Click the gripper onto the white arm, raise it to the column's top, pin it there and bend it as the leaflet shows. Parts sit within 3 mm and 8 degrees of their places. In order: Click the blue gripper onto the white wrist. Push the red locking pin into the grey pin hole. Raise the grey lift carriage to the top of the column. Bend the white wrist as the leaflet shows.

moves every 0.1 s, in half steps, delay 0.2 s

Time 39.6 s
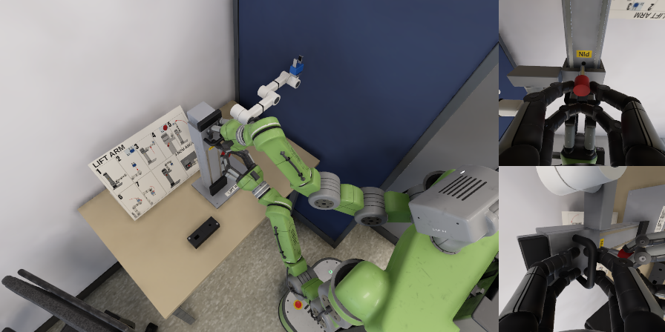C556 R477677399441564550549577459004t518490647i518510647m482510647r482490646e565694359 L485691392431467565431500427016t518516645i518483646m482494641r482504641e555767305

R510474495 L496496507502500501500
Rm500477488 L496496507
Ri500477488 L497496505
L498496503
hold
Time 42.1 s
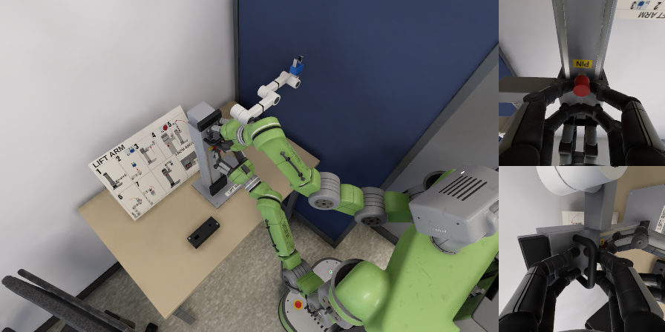C556 R477676399441563550549577459004t518491647i518510647m482511646r482490646e565694359 L478691398432467565431500427016t518516645i518483645m482494641r482504641e551765310

hold
R512478493t500494500i500482489m500482489r500494500 Lt500482492i500526488m500518490r500483490
R514482493t500486499i500489490m500489490r500489500 L507494497t499500500i500501500m500501500r500499500
R516488489t500481499i500495492m500495492r500487500 Lt500501500i500499500m500499500r500501500
R519492486t500481500i500497493m500497493r500490500 Lt500501500i500499500m500499500r500501500
R522494484t500482502i500500495m500500495r500489501 Lt500501500i500499500m500499500r500501500
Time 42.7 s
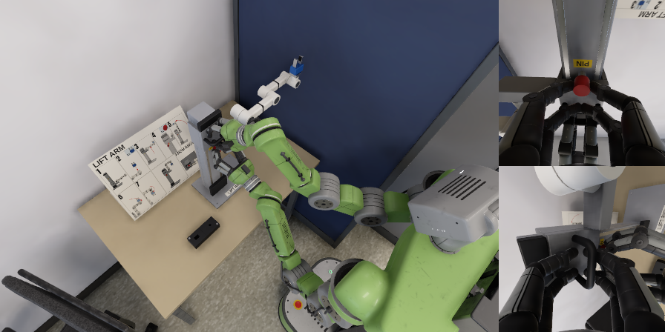C556 R477677399441563550548578459007t518486644i518510644m482510644r482486646e565695359 L478691398432466565431500427019t518517646i518482646m482493642r482505642e551765310

R522496484t500485503i500500497m500499497r500492501 Lt500502500i500499500m500498500r500502500
R528490478i500499499m500499499r500500501 Lt500508500i500493500m500488502r500513502
R534484472t500507500i500492499m500492499r500512497 Lt500509500i500493500m500486503r500516503
R541486474497500498500t500523494i500481494m500482494r500528489 L502498501t500505501i500495500m500487503r500515504
R547492483493502503500t500534487i500470484m500470484r500540478 L498498503m500491502r500509503
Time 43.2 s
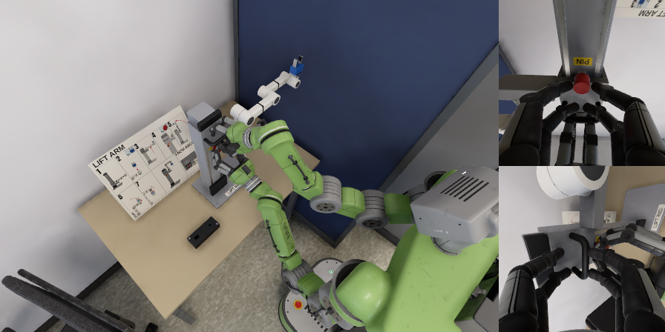C556 R482674395440562550547578459033t518466646i518515642m482515642r482475647e566697357 L479690397432466565431500427030t518523646i518477646m482486643r482513643e551765310

R561496501489508514500t500499502i500515505m500515505r500489503e513536509 L501492503498500499500r500505501e497496505
R572500520485512524500 L503484502497500498500m500497501r500503501e496488507
R588506540478516534500t500483505i500528509m500523507r500477506 L503478502496500495500e492484512
R601508553473518542500 L502474501496498495500
R607512564470522547500r500493501 L502476501494498494500
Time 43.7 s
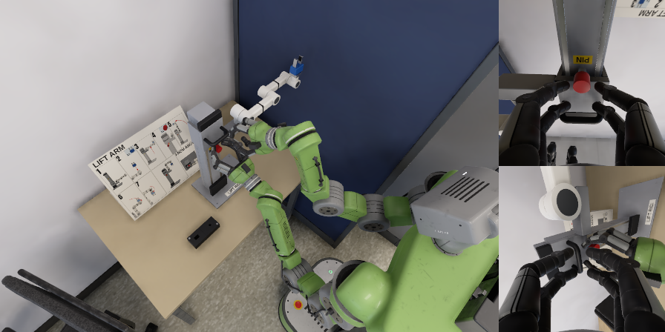C556 R497671394434558548533580450024t518478646i518518645m482519645r482481645e569703357 L478689398431468565431500428036t518526647i518474646m482474646r482525646e551764311

R607510571469522549500i500503500 L503478502494500494500
R602512575468522551500 L503482499
R597510579469524552500 L501486498498500499500
R590510582470524550500 Lm500499500
R590508586469522552500 Lr500501500
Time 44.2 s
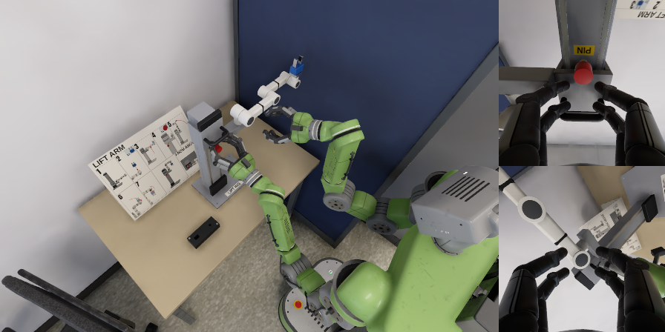C556 R523672411421537549487568428042t518471646i518529647m482528647r482471647e586722371 L478685398430474566431500427036t518526647i518474646m482475646r482526647e549760314

R583508589469522552500 L504488498m500498500
R579506591469522552500
R572504591472522551500
R566504590473522549500 Lm500497501r500502501
R555502578477518543500
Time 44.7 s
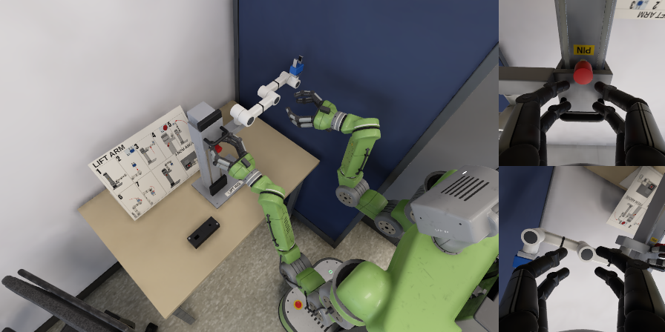C556 R542673432420516557451536421042t518471646i518529647m482528647r482471647e605738384 L478685399430474566431500427036t518526647i518474646m482475646r482526646e548760314

R543502563483516534500
R528500542489510521500e510520514 Lm500496502e498496503
R515500524494506513500
R509498508
R504498500 Lm500495501r500503500
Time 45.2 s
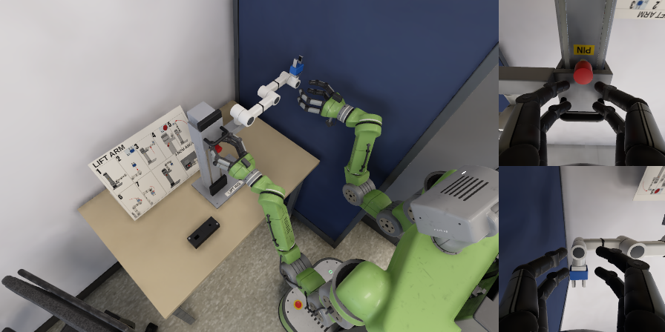C556 R555674452426501567433500426042t518471646i518529647m482529647r482471647e615746388 L478685398430474566431500427036t518526647i518474646m482475646r482526647e549760314

Lm500494501
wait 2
Lm500493501r500503501
hold
R506496494
R507496493 Lm500493501r500504501
hold
R505496496499500502500 Lm500492501
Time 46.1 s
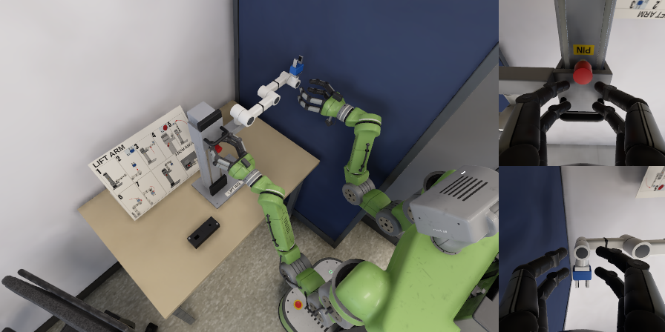C556 R555674452427500568432499427042t518471646i518529647m482529647r482471647e615746389 L478685398430473566431500427036t518526647i518474646m482475646r482525646e549760314

Lm500492502
R504496498 Lr500505502
R499498502
R494498506t500502500i500498500m500497500r500503500 Lm500491502
R485498516t500504500i500495500m500494500r500505500 Lr500506501
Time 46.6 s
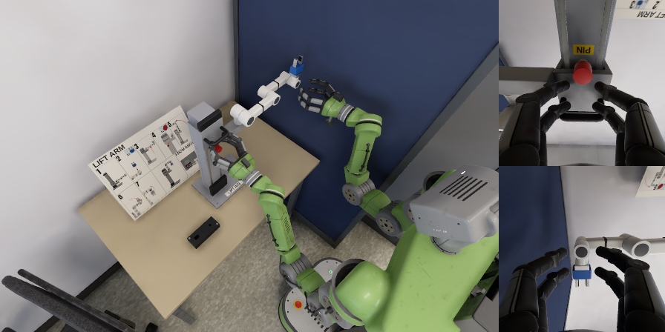C556 R556674452427500568432498427042t518471646i518529647m482529647r482471647e615746389 L478685398430473566432500427036t518526647i518474646m482475646r482525646e549760314

R475498524499502502500t500504500i500495500r500505500
R473498528t500504500i500495500m500494500r500505500
R474498526498500503500t500504500i500495500m500494500r500505500
R484498518t500504500i500495500m500494500r500505500 Lm500490502r500507501
R495498508t500504500i500495500m500494500r500505500
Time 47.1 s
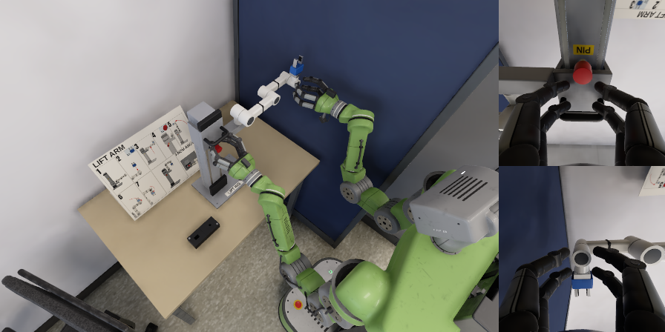C556 R550674458427501568432497427033t518476646i518524647m482523647r482476647e613745391 L478685398430473566432500427036t518526647i518474646m482475647r482525647e549760314

R502498501t500504501i500495500m500494500r500505500
Rt500504501i500495500m500499500r500505500
Rt500505500i500495500r500501500 Lr500508501
Rt500506499i500495500m500500499 Lm500489502
Rt500506499i500495499r500500499
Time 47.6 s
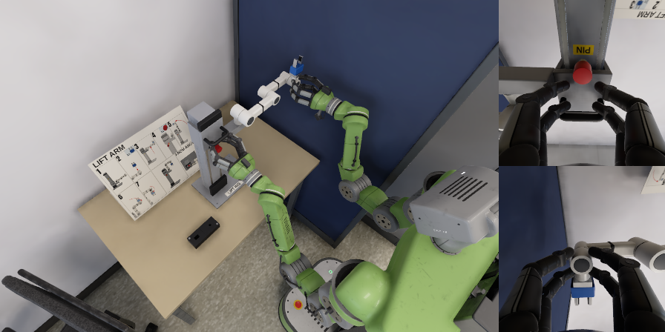C556 R547674460427500568432496427019t518482647i518517647m482518647r482482647e612744392 L478685398430474566431500427036t518526647i518474646m482475647r482525647e549760314

Rt500505498i500492497m500490497r500510497 Lm500489502r500508501
Rt500517491i500474486m500470486r500530486 Lm500488502r500509501
R504496498t500528483i500460472m500457473r500543473 Lm500488502
Rt500524486i500464476m500459475r500541475 Lm500488501
Rt499515491i500472482m500464480r500536479
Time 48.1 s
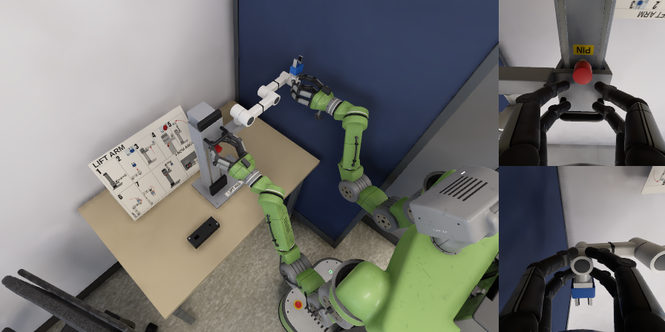C556 R547674460427500568432496427005t519490645i518511645m482517646r482484646e612744392 L478685398430473566431500427036t518526647i518474646m482475647r482525647e549760314

hold
Lr500510501
Lm500488502
R504484498 Lm500487502
R504470498
R503444495 Lr500511502
R501422491499500502500
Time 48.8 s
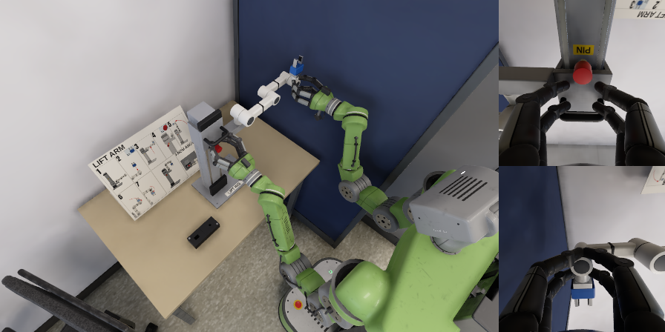C556 R547674460427500568432496427000t519496642i518507644m482516646r482484646e611744391 L478685398430474566431500427036t518526647i518474646m482475646r482525646e549760314

R494400484 Lm500486502
R488386478
R480382468
R474386462 Lm500485502r500511501
R467390455
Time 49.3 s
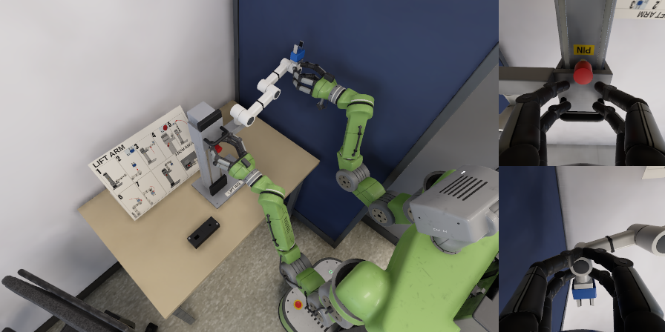C556 R545656458427500568432496427000t519495642i518506644m482516646r482484646e605729397 L478685399430474566432500427036t518526647i518474646m482475646r482526646e549760314

R461396449e442408487
R456402443e437416479 Lm500484503r500511502
R450408437 Li500499501e494498510
R444416431
R442426427 Lm500483502
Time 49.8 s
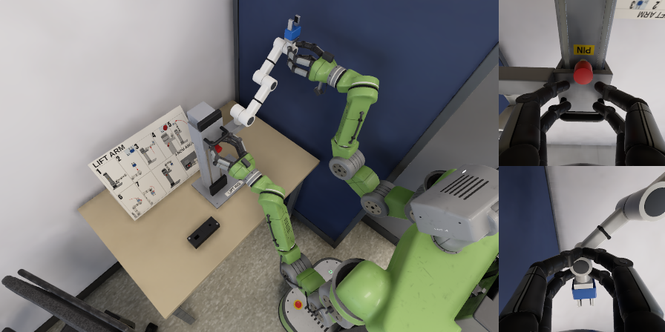C556 R537634450427500568432496427000t519495642i518506644m482516646r482484646e592706395 L478685399430474566432500427036t518526647i518474646m482475646r482526646e549759313

R436434421498500503500 Lr500511502
R433442419497500505500 Lm500482502
R431452415490498512500
R429462414481498519500 Li500501500m500481502
R431472418470498528500 Li500501499r500512501
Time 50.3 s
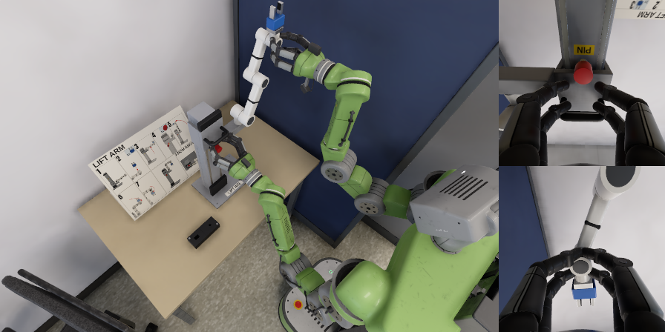C556 R520615431428500569431495428000t519495643i518506644m482516646r482484646e578690380 L478685398430474566431500427037t518526647i518473647m482475647r482526647e549760314

R439482425463498536500
R456488443457498541500 Lm500480502
R472492463456498543500 Li500499500
R489492481453498544500t499517490i500473482m500464479r500539478
R502494494453498544500i500472481m500463478r500540477
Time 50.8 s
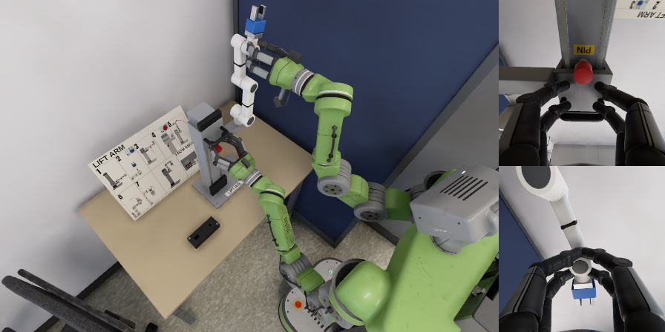C556 R504610414428500569437461434000t519494643i518505643m482515646r482483646e570684364 L478685398430474566431500427036t518526647i518474646m482475647r482526647e549760314

R512494508453498544500t499518489i500471480m500462477r500541476 Lm500479502
R524496518456498543500t499519489i500470479m500461476r500541475
R536498533453500544500t499519488i500469478m500460475r500542474 Lm500480501r500514502
R546504544453500544500t499519488i500468477m500459474r500543473
R549512546453500544500t499520488i500467476m500458473r500543472 Lr500517502
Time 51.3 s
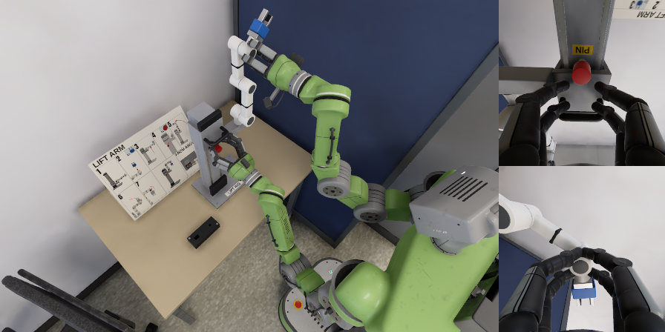C556 R503610413427499569460419457000t519495642i518506644m482515646r482483646e570684364 L477685398430474566431500427036t518526647i518474646m482473647r482524646e549760314

R547518545454500542500 Lm500483501
R544526543454498542500t499519488i500468476m500459473r500542473 Lr500517503
R543532540452498541500t499518488i500468477m500459474r500541474 Lr500518503
R538540536452500541500t499517489i500469478m500460475r500540475e516540539 Le495496504
R534544532452500541500m500461476 Lm500482502r500518502
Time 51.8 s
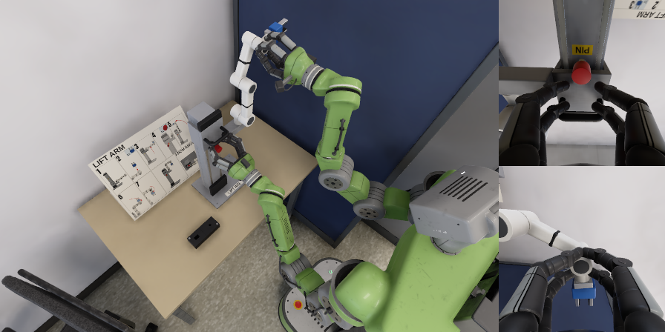C556 R513613424427499569496400494000t519496642i518506644m482516646r482484646e575688374 L478685398430474566432500427036t518526647i518474646m482473646r482524646e549760314

R530550527454500542500t499516490i500470479r500539476
R526552522454498542500
R523554517454498542500
R517554511454498542500m500461477 Lr500517502
R511550505457498537500r500539477
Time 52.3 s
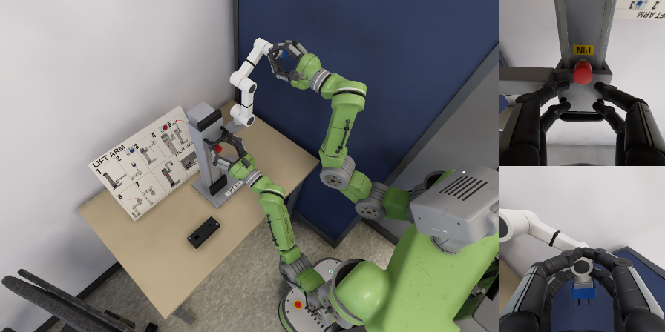C556 R521624432428499569532411532000t519496642i518506644m482516646r482484646e580699381 L478685398430474566432500427036t518526647i518474646m482475646r482526647e549760314

R507542500462498533500m500461477r500538477 Lm500480503
R504530498472498525500i500471480
R502518494482498517500 Li500500501m500479503
R500510493489498510500
Rt499515490m500462477 Lm500478502
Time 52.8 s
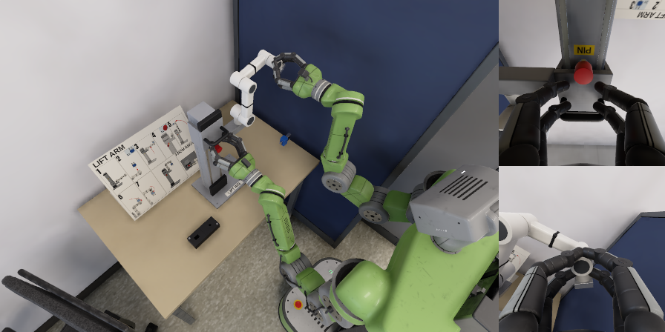C556 R524635436428500569555439557000t519496642i518506644m482516646r482485646e584709382 L478685399430474566432500427036t518526647i518474646m482475646r482527647e549760314

hold
Lm500477502
Rm500461477
Rt499516490i500470479m500461476r500539476
hold
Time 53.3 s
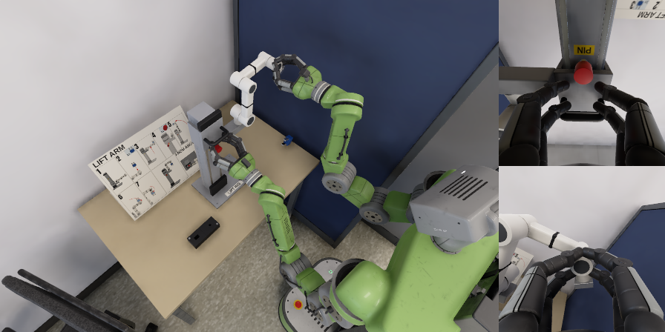C556 R524636436428500569557444560000t519496642i518506644m482516646r482485646e585710382 L478685399430474566431500427037t518526647i518474647m482475647r482527647e549760314

Lm500476502
Li500500499m500476501
R498500492493498507500 Lr500516501
R497502491486498515500 Lm500475501
R498506489475498524500
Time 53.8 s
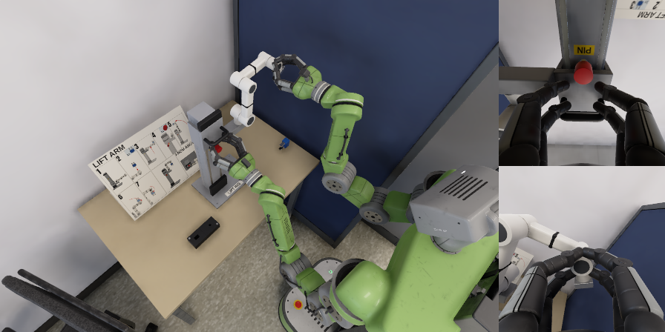C556 R524636436428500569557444560000t519496642i518506644m482516646r482485646e585710382 L478685399430474566431500427037t518526647i518474647m482475647r482527647e549760314

R496510488467498533500
R494510487462498537500
R493508486461496539500 Lm500474502
R491508485462496537500r500538477 Lr500516502
R492508483465496532500 Li500499501
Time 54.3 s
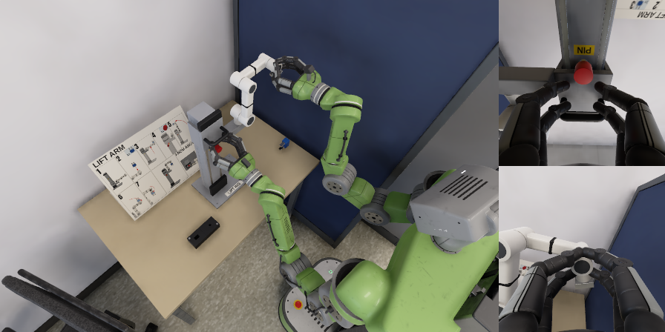C556 R524638436428500570567471569000t519496642i518507644m482517646r482485646e585712381 L478685399430474566431500427036t518526647i518474646m482475646r482527646e549760314

R492506483476496523500 Lm500473502
R493502486487496513500r500537477
R496498488 Lm500472501r500515502
R500496493m500460477
R503494495i500470480
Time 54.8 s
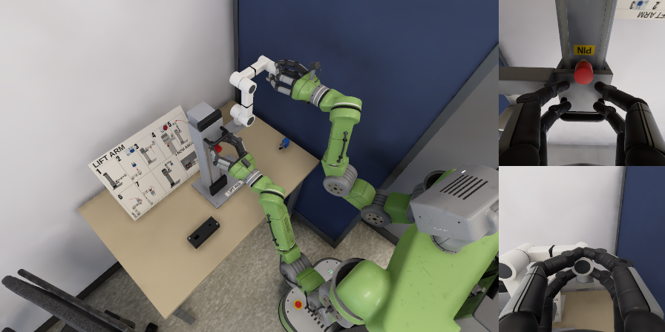C556 R524640436428501569569504572000t519497642i518507644m482518646r482486646e586713381 L478685399430474566431500427036t518526647i518474647m482475646r482527647e549760314

R504494498 Lm500472501
R504494498
hold
R504494498500500504500 Lr500518502
hold
